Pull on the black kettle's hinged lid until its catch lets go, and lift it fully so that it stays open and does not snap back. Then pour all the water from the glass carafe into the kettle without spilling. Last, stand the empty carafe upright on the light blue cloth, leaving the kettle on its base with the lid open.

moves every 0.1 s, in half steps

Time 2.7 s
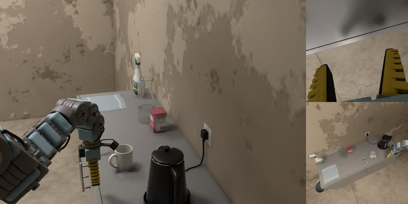C523 R443695534500600500526500403092e422624482

hold
R506492500500500492500
R516482500502498478500
R521474499504498468500
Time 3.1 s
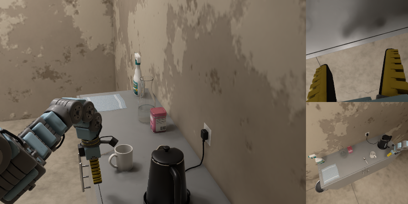C523 R446693534510599501527498404092e418624482

R525470498505498464500
R531466500506498460500
R535468499506500460500
R538472496508502461500
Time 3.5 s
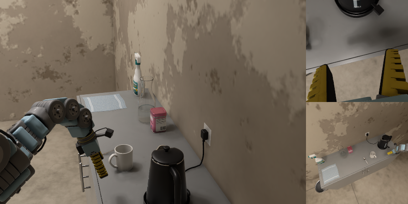C523 R452686534533594505526496404092e405626479

R547472496508502461500
R549474494510504461500
R557472496512506462500e483552479
R559474495512506462500e494552482
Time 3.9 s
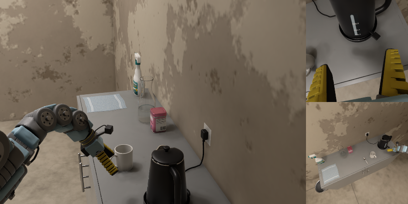C523 R462681533557582510522496403092e399633476

R562470502513506460500
R561472504512504462500
R558468507510502461500
R555466510510500461500
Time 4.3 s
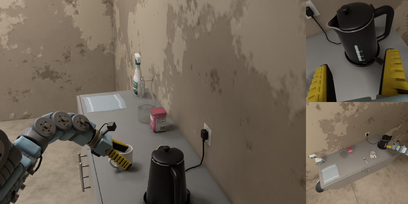C523 R477674534580559514518499402092e401641473

R548466513510498461500
R544468514510498463500
R537470516509496467500
R526478513506496477500
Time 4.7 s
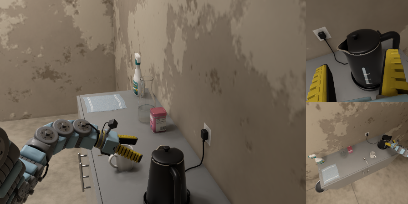C523 R486667536591537518519500402092e405648472

R512490503
hold
hold
R504500501501500498488
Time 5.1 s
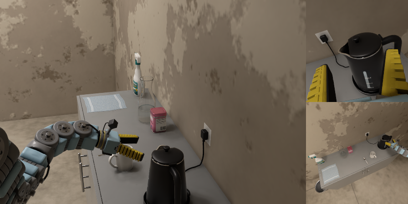C523 R487667537592535519520500402092e406649471

R524500504502500492500
R548498506502502486472
R568498510503502482500
R574502511505502483483
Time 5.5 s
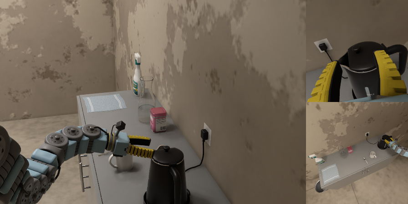C523 R498667538596524517518500402060e414651473

R572502511503500488500
R563504512502500494493
R554506508
R542508507
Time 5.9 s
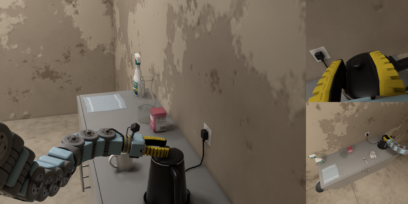C523 R511668540597519516516500401048e425650477

R524502504
R507500504
hold
hold
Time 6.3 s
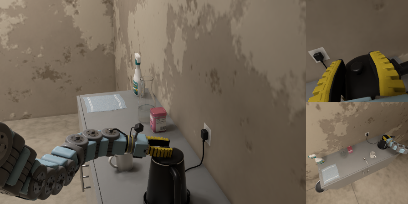C523 R513668541597519517517500401048e427650478

R500500500500498500460
hold
hold
hold
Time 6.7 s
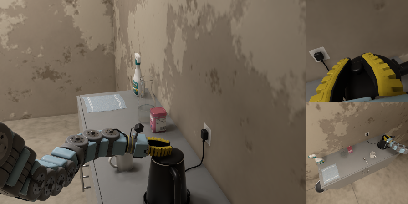C523 R513668540597519517518500402019e427650477

hold
hold
hold
R501496498504502501500
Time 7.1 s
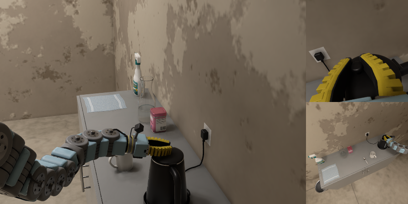C523 R513668540597519517518500402014e427650477

R501492498510502503500
R501490496515500504500
R501488496521498506492
R502484492527500507500
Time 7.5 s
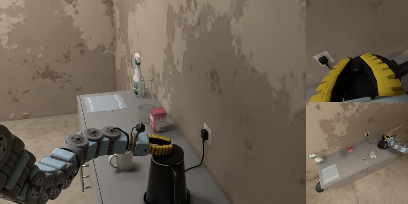C523 R513665539596521520517514403013e427650475

R503482490531500508500
R503482488535500507504
R503482488535500507500
R502482486537500510500
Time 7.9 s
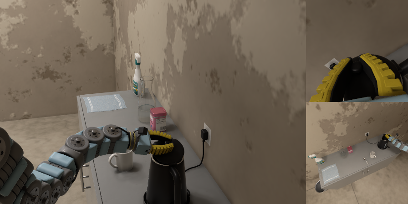C523 R514661536594521526515540410012e427652470

R504482485537502510500
R505486483535502509500
R505486483537500508500
R505486483537500508500
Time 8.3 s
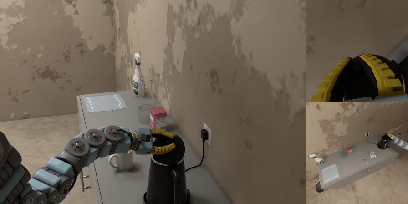C523 R515658532593521532512564424012e426653464

R503488480535502509500
R504490478537502510500
R506492479537500508500
R506492479535500507500
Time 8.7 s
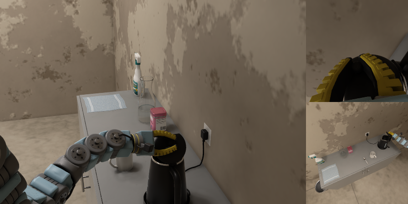C523 R517656528592518536507581442012e426655458

R506494479535500509500e491506479
R506496477537500510500
R506496477535500509500
R505498481531502508500
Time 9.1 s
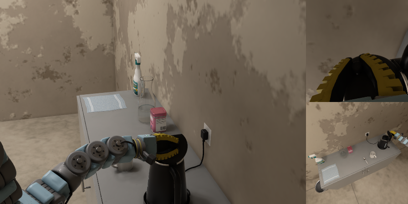C523 R518655522590514541499595468012e424657453

R502498484525500507500
R501500488519500505500
R503500490515500504500
hold
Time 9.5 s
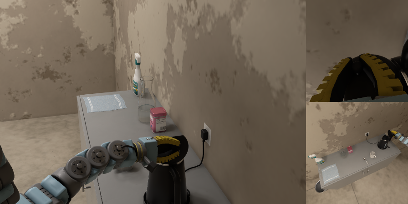C523 R519655520590512542496598481012e424658450

R501498498504500501536
hold
hold
R499504498500500500500
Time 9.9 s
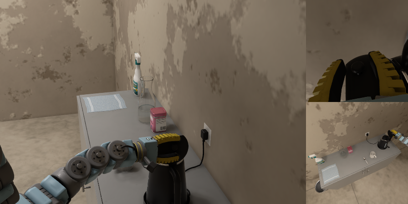C523 R519655520590512542496598482049e424658450

hold
hold
R479490492500500500508
R457480482500500500521
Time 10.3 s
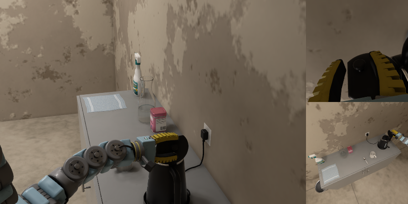C523 R517654519590512543496598482050e422658449

R439474473
R433468472500502500519
R429464471
R431468471501502498510
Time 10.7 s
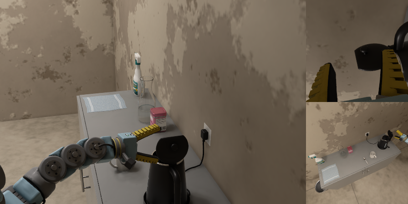C523 R500647512589513543495598482087e408656445

R441468474
R453478481
R476488489
R493496496
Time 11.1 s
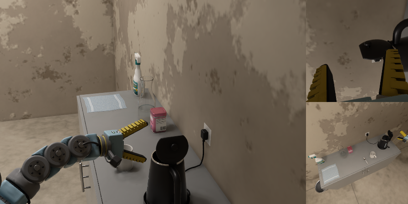C523 R492643509590512543496598482092e399655440

hold
hold
hold
B500503500
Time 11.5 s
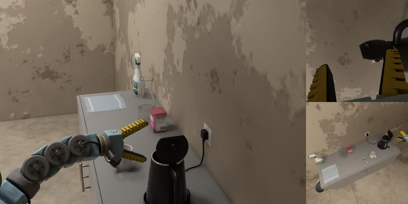C523 R492643509590511542496598482092e399655440

B500507500
B500513500
B500518500
B500523500
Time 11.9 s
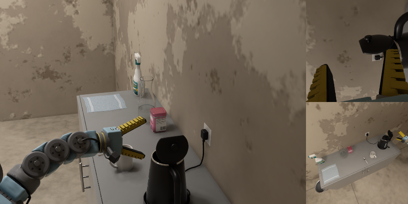C523 R491643515590511542496598482092e398655445

B500528501
B499533501
B499537501
B500542500
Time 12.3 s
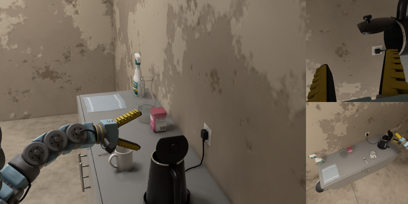C523 R486643530590511543496598482092e394655459

B500546500
B500550501
B500554501
B499557501
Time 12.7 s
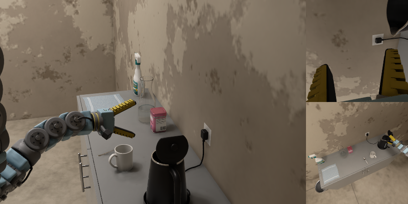C523 R481643549590511543496598482092e388655480

B499560501
B500563501
B500566501
B500568501
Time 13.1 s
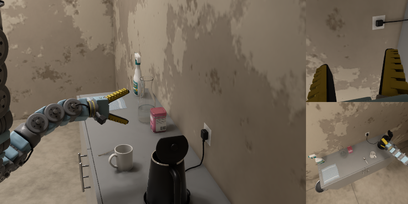C523 R473643576590511543496598482092e381655506

B500570501
B500571501
B500573501
B500574501
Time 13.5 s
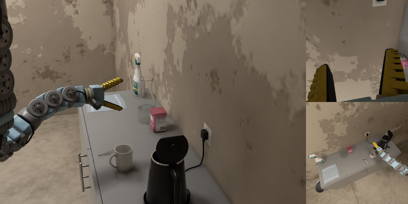C523 R463643610589511543496598482092e372655537

B500574501
B500573501
B500573501
B500573501
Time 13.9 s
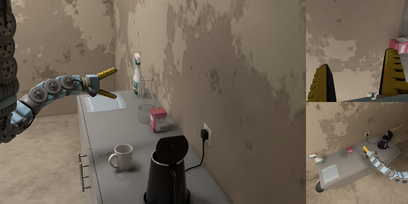C523 R454643642589511544496598482092e363655568

B501572501
B501570501
B500568501
B500566501
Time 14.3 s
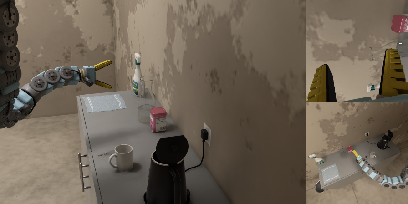C523 R447643668589511544496598482092e355655598

B500564501
B501561501
B501558501
B500554500
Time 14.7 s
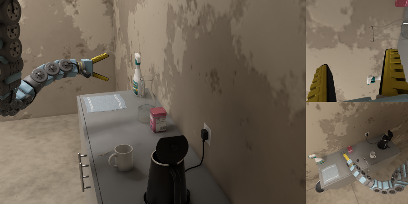C523 R439643695589511544496598482092e348655624

B500550500
B501547501
B501543501
B500538500
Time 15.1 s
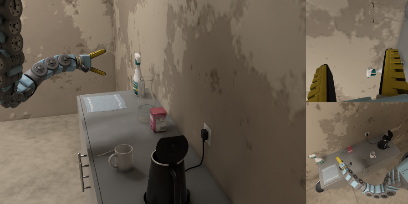C523 R433643717589511544496598482092e342655645

B500533500
B501529501
B500524501
B500518500
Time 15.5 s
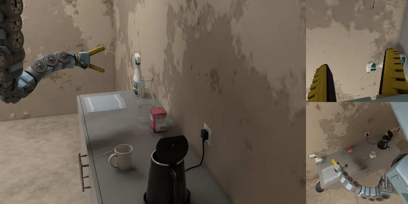C523 R430643728589511544496598482092e338655657

B501513500
B500508500
hold
hold
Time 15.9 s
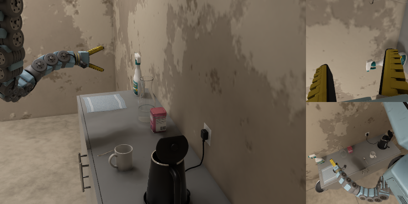C523 R428643732589511544496598482092e337655661

hold
hold
R514512493486500496500
R527524484472498490500
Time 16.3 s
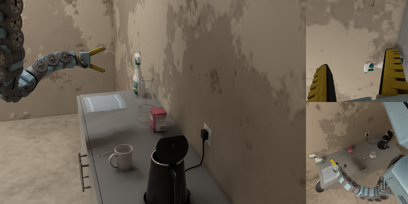C523 R431645730589513543499597475092e338655661

R534528482466496489500
R534530482465496491500
R536528483463498490500
R534530482464498488500
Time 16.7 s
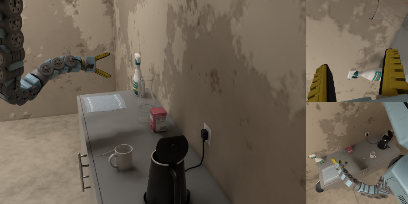C523 R438651726589517542507586450092e345659658

R536528483464498488500
R534528480463498490500
R536528481465498491500
R534530480465498491500
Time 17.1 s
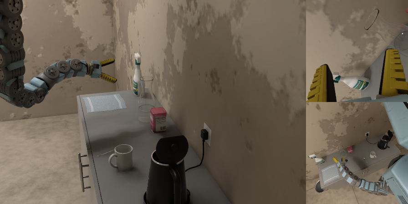C523 R446658722590520538515568429092e354662654

R534530482463498490500
R534530482463498490500
R536532481463498490500
R534532480463498490500
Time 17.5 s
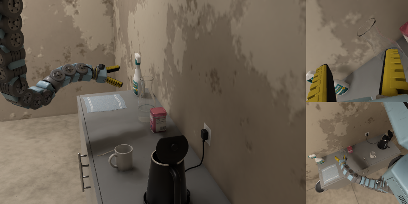C523 R454665718591523533521544413092e363664651

R534530480463496490500
R534528482465496491500
R534530482465498491500
R532530482463498490500e539502485
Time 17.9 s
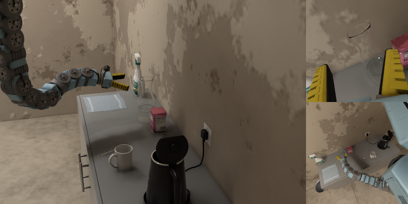C523 R462671714593524529525517405092e371665648

R529528483467498491500
R527520484473498491500
R515512491485498496500
R505504497
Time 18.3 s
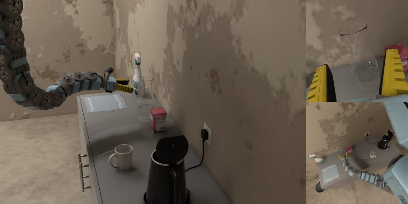C523 R466675711593524526527500404092e376666645

hold
hold
R526506505502500492500
R553510512504500485500
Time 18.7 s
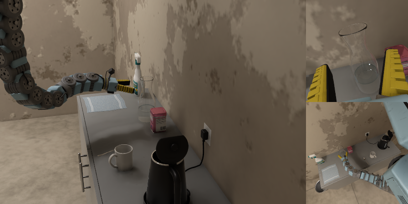C523 R468676711594522526527500404092e378666646

R574510517505500481500
R582512518505500481500
R580510517504498486500
R574508517502498494497
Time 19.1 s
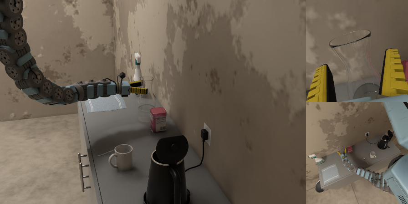C523 R488678715596506526526499404092e389666653

R562510516
R552506516
R529504508501500504500
hold
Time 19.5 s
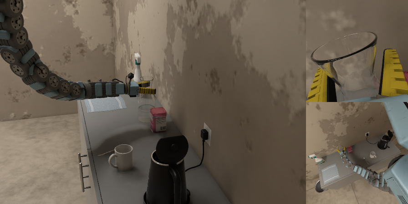C523 R497679718596506527527500404089e397662659

hold
hold
hold
hold
R500500500500500500460
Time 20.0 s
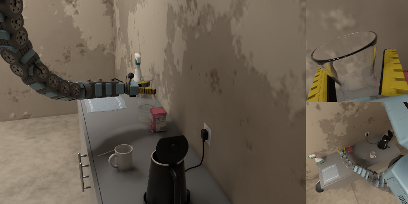C523 R496680718596507527527500404089e397662659

R500500500500500500460
R500500500500500500460
R500500500500500500460
R500500500500500500460
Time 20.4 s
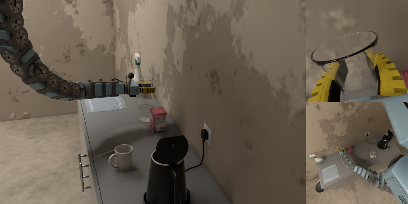C523 R497679718596507527527500404039e397662660

R498500499500500500490
R498500499500500500490
R498500499500500500490
R498500499500500500490
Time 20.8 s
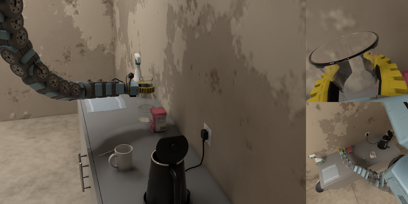C523 R497679718596507527527500404031e397662659

hold
R496486499
R488460497
R485430494502502501490
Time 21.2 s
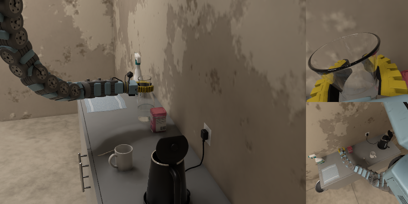C523 R495677717596508526527500404030e396662658

R486402490504506499490
R486392482508508500490
R486392474512512501490
R493392465513514499490
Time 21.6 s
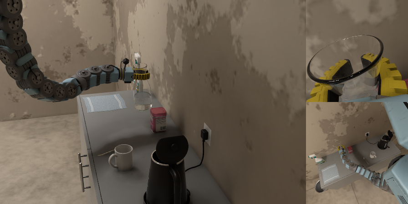C523 R490656713597508522521506402025e393659655

R501390457515512500490
R512396445515510500490
R523402438515506500490
R531412430515504500500
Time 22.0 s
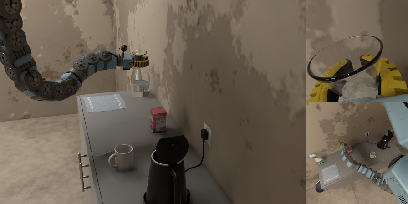C523 R491637704598507517516515402021e395653650

R540424420512500501500
R545434415510498501500
R550444412510496501500
R553452410510494501500
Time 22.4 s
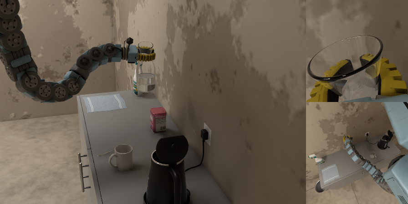C523 R500621684598507519517524405021e404647637

R556462407510492501500e543474408
R554470407510490501500e541472399
R552474406510490503500e535470398
R550482404509490504500e532466395
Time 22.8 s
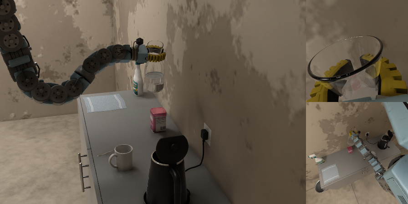C523 R511615664596507526523532408021e412642616

R550486404508490502500e526462393
R547494401507490504500e520456394
R543498400509490506500e512448393
R536504402509492506500e506452408
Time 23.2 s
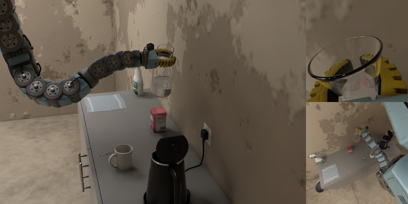C523 R520614645594505534529537412021e416633593

R530508409509494506500e499472432
R525514414509496506500e500498454
R521520412509498506500e500518467
R519526406509498506500
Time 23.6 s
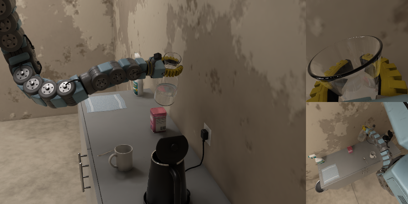C523 R527618622592506538532543416021e416632581

R513528404511498505500
R505534402511500505500
R495550403511504507500
R488552404513504506500
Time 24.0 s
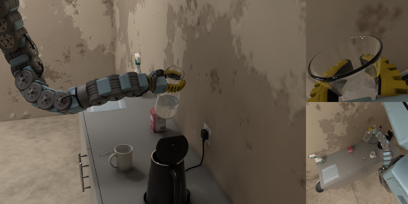C523 R528627600592506539531549419021e414641576

R480554410513504506500
R474554410511508507500
R467562415511508507500
R463562420513508506500
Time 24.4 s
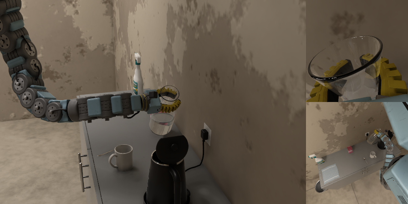C523 R522638583593505536527555421021e407649571

R468558425518510509500
R474554433526508511500
R485542448532504513500
R494528467538502514500
